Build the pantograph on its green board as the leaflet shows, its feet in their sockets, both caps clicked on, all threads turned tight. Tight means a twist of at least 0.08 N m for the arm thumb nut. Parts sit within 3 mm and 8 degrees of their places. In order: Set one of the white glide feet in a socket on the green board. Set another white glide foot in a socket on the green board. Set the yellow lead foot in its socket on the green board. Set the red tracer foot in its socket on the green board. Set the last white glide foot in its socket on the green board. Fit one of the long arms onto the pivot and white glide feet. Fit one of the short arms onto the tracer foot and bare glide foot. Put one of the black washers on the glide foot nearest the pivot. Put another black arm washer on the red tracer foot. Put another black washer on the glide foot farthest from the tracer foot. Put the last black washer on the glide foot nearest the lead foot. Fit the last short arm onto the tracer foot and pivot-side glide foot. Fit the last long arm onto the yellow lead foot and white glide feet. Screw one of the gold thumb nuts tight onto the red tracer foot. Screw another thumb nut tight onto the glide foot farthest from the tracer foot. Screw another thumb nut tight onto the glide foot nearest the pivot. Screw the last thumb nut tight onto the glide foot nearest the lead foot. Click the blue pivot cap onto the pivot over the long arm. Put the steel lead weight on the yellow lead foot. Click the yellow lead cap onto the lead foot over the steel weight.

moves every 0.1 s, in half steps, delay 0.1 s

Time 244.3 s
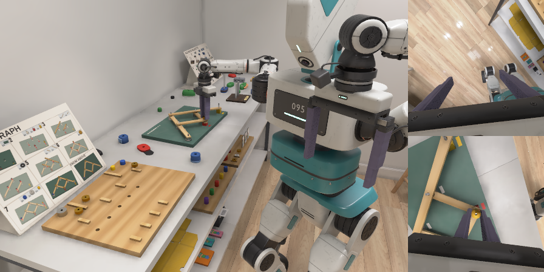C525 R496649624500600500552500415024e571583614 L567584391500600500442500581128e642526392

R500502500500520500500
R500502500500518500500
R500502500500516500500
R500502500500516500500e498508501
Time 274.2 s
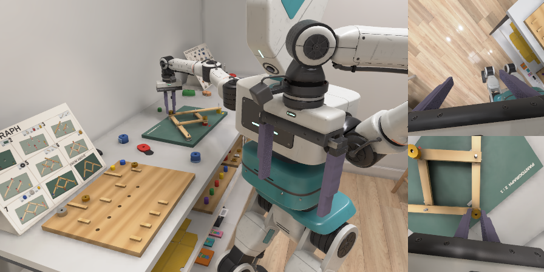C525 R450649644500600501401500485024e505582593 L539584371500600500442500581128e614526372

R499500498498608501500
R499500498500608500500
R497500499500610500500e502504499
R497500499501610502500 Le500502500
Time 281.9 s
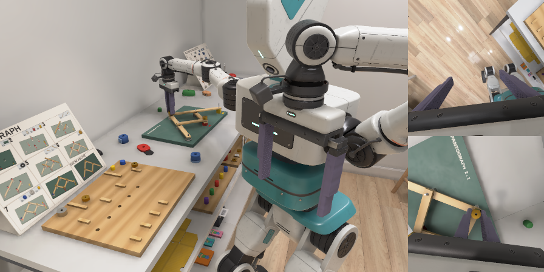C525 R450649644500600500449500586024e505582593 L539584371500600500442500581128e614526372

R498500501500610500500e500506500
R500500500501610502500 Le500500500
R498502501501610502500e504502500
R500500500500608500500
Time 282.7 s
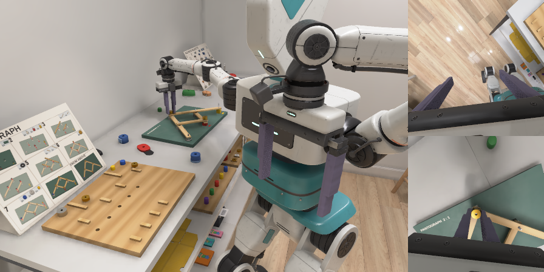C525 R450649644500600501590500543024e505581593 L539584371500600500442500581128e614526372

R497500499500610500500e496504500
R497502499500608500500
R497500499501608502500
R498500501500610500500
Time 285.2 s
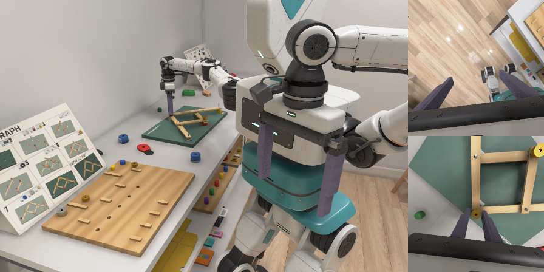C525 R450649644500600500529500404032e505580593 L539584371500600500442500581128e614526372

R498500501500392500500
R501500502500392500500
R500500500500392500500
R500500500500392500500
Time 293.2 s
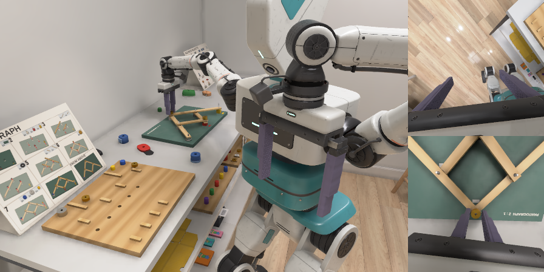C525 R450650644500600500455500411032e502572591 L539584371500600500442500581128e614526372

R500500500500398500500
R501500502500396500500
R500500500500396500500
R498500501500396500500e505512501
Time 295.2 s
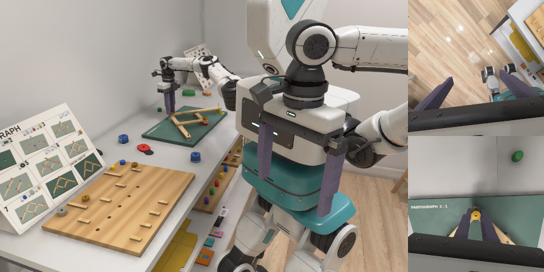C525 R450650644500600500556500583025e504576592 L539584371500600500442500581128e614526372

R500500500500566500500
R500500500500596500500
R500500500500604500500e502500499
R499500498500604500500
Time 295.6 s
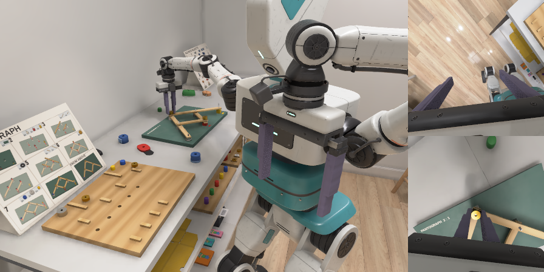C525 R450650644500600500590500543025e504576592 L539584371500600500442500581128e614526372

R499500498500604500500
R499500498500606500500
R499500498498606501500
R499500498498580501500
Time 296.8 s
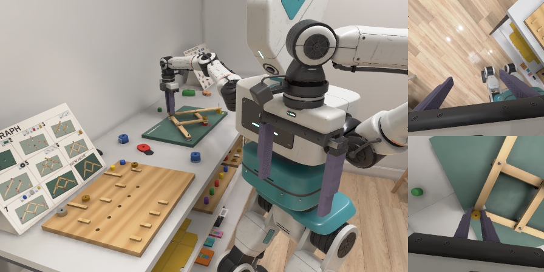C525 R450650644500600500552500415025e503574591 L539584371500600500442500581128e614526372

R498500501500566500500
R498500501499566503500e504504502
R498502501499566503500
R498502501500566500500
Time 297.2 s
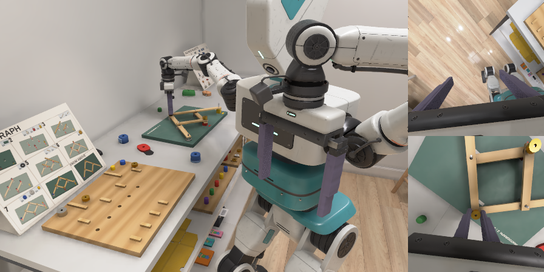C525 R450649644500600500505500400025e503573591 L539584371500600500442500581128e614526372

R500500500500562500500
R503500501500540500500
R502500499
hold
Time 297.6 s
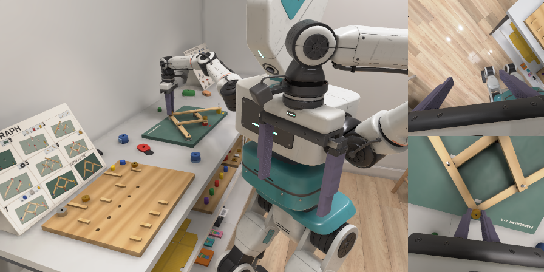C525 R450650644500600500470500404025e503573591 L539584371500600500442500581128e614526372

hold
R500500500500502500510
hold
hold
hold
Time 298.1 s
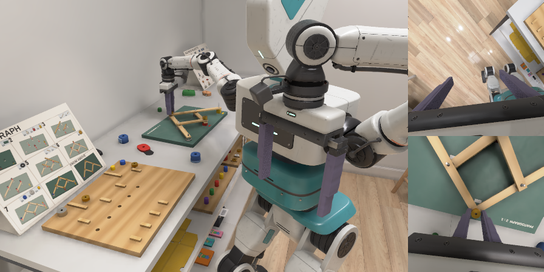C525 R450650644500600500470500405035e503572591 L539584371500600500442500581128e614526372

hold
hold
R502486499500494500500
R501460497500484500500
R495442482500466500500
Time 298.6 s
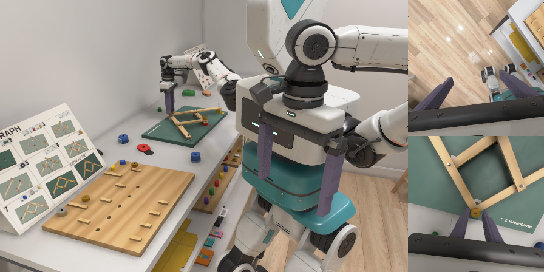C525 R450647644500600500473500404035e503572591 L539584371500600500442500581128e614526372

R485444453500442500500
R476460422500426500500e538464501
R470482395500422500500e539474503
R465496382499424498500e525482499
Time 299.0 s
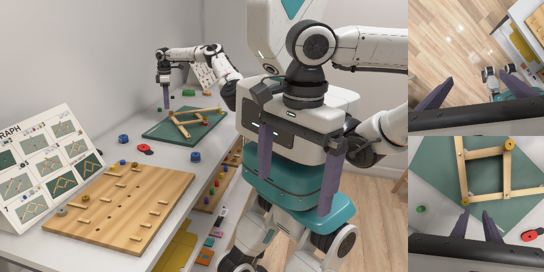C525 R446637631500600501518501402035e509564591 L539584371500600500442500581128e614526372

R463500378497424499500e511490499
R464502380497422499500e502498499
R465502379498422501500e491504501
R464502377497424499500
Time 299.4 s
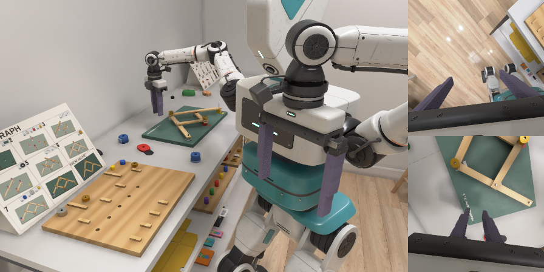C525 R438637605500600501570501429035e512561591 L539584371500600500442500581128e614526372

R463500378497424499500
R463500378497424499500
R463500378498424501500
R463502378498424501500e444534491
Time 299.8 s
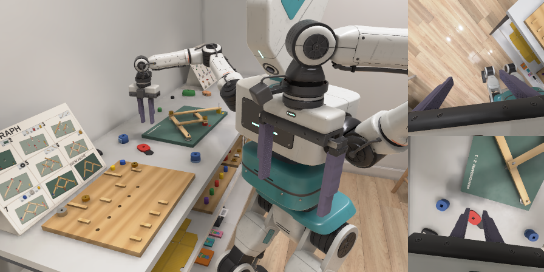C525 R430637578500600501598500479035e506563590 L539584371500600500442500581128e614526372

R464502380500422500500e434544485
R463500378500422500500
R465500379497424499500
R465500379497424499500
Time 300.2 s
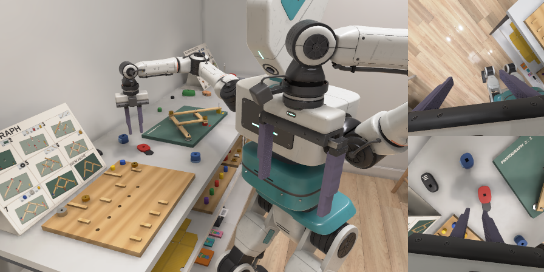C525 R422637551500600501592500538035e491572586 L539584371500600500442500581128e614526372

R464502380500424500500
R463502378500424500500
R463500378498424501500e417562416
R463500378498424501500
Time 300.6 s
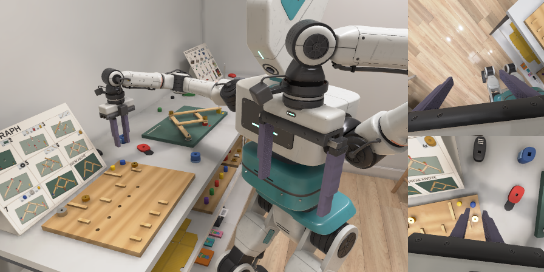C525 R414637525501600500556499583035e472588574 L539584371500600500442500581128e614526372

R463500378498424501500e434520404
R464502377500424500500e443496404
R464500377499426503500e453486405
R464506380499426503500e459484399
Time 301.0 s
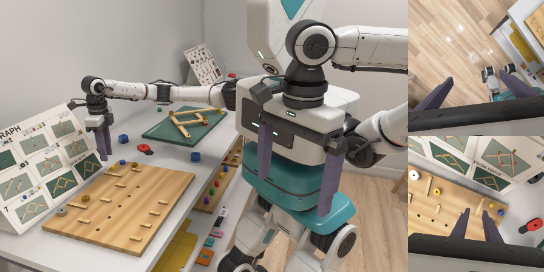C525 R406637498501600500501500600035e456593552 L539584371500600500442500581128e614526372

R463516383499426503500
R466528393498426501500
R473542409498428501500
R480544437499440503500
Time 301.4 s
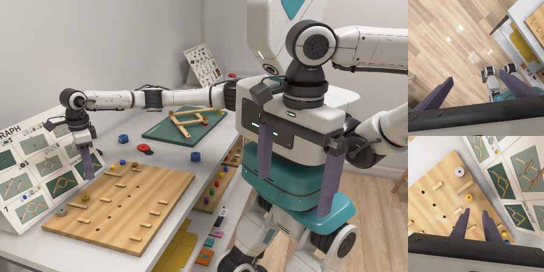C525 R399641473501600501447500585035e449591529 L539584371500600500442500581128e614526372

R486538464498458501500
R493526483498476501500
R497512495
R499502498498498501500
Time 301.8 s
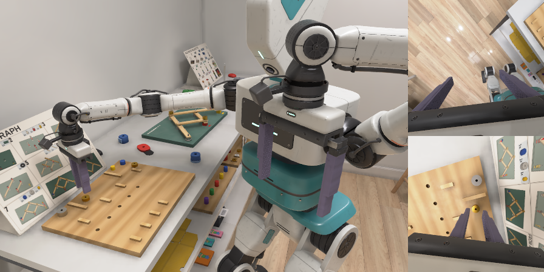C525 R397647466500600501426500567035e448592519 L539584371500600500442500581128e614526372

hold
hold
R501526502500500500500
R501550502500498500500
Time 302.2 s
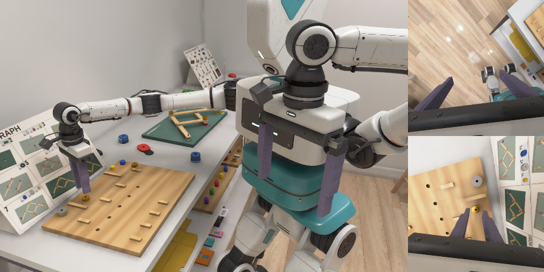C525 R397648466500600500425500567035e448592519 L539584371500600500442500581128e614526372

R498550501
R498534501
R500518500
hold
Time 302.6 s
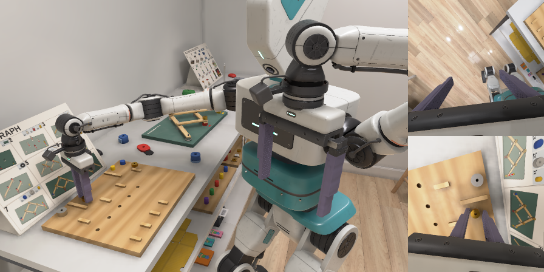C525 R397657466500600500425500566035e449596520 L539584371500600500442500581128e614526372

hold
R499498498500500500465
hold
R500500500
hold
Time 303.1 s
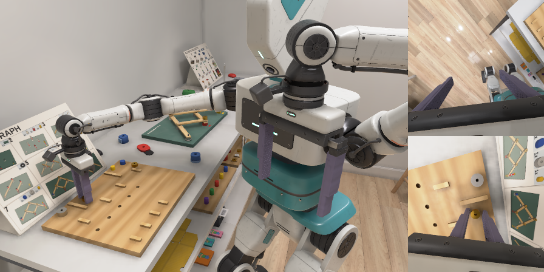C525 R397658466500600500425500566035e449597519 L539584371500600500442500581128e614526372

hold
hold
R500498500
R500480500
R502460499
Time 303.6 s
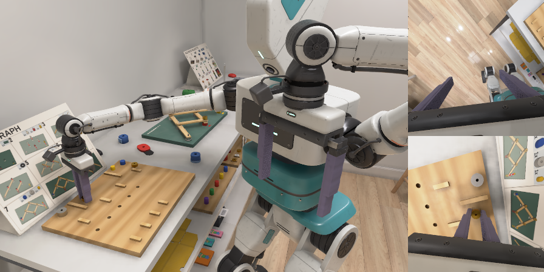C525 R397657466500600500425500566025e449597520 L539584371500600500442500581128e614526372

R502452499
R500458500
R500476500500500500500
R500492500
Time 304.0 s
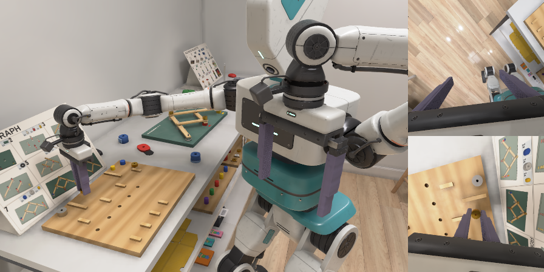C525 R397649466500600500425500566025e448593519 L539584371500600500442500581128e614526372

hold
hold
R502470508500492500500
R508444523500482500500
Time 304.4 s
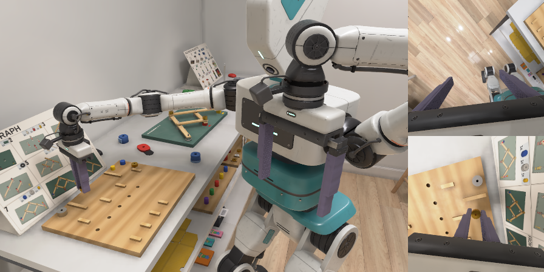C525 R397647466500600500424500565025e448592519 L539584371500600500442500581128e614526372

R525446560500472500500
R543464595500468500500
R550484616499468498500
R553496622501470497500
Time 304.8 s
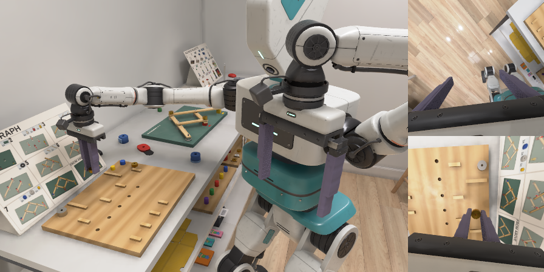C525 R403637481498600500412499548025e450590534 L539584371500600500442500581128e614526372

R553500622501470497500
R553500622501470497500
R553500622501470497500
R553502622501470497500
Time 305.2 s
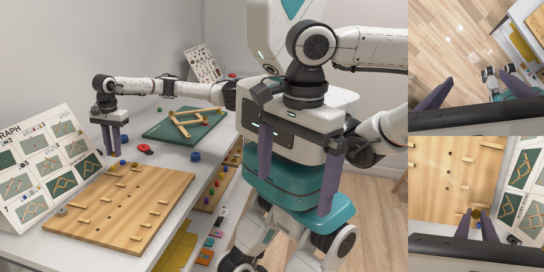C525 R415636508498600500404499527025e461589561 L539584371500600500442500581128e614526372

R553502622501470497500
R552500620501470497500
R552498620501470497500
R552498620501470497500
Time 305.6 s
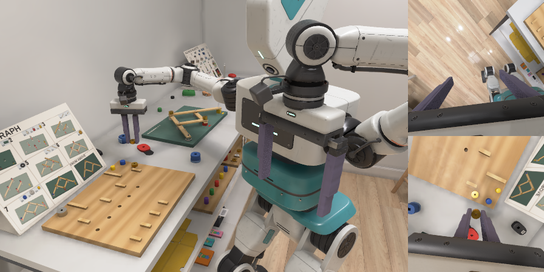C525 R426637534499600500400499504025e480582581 L539584371500600500442500581128e614526372

R552500620502470499500e605466546
R552500620500470500500e600476535
R552500620500470500500e598484527
R552500620502472499500e591486517
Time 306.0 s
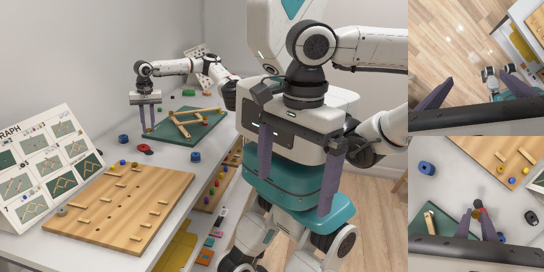C525 R438637561500600499402499481025e504574592 L539584371500600500442500581128e614526372

R551500618502470499500e582492511
R552500620502470499500e570498506
R551502621502472499500e564500503
R551506621502474499500e553502500
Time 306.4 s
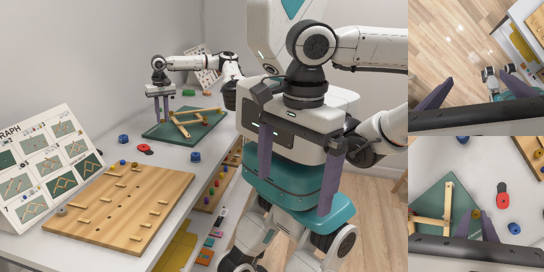C525 R450637587500600499408500460025e523573595 L539584371500600500442500581128e614526372

R548516613502472499500e543504498
R544526601502472499500e534512499
R531528574502476499500
R520526546502482499500
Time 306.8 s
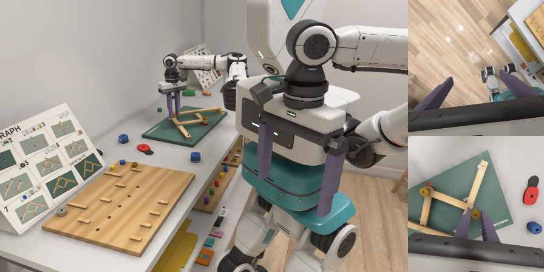C525 R460641611500600499418499443025e533574594 L539584371500600500442500581128e614526372

R507516521503490501500
hold
hold
hold
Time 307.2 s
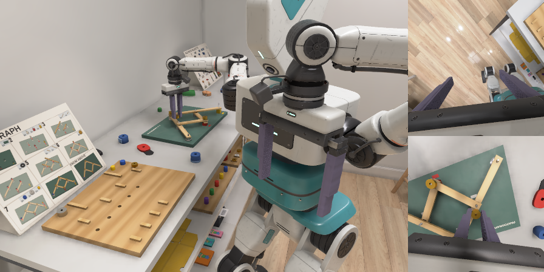C525 R461644615500600500422500437025e534576595 L539584371500600500442500581128e614526372

hold
R502502496
R505504493
R507504492
R507504492
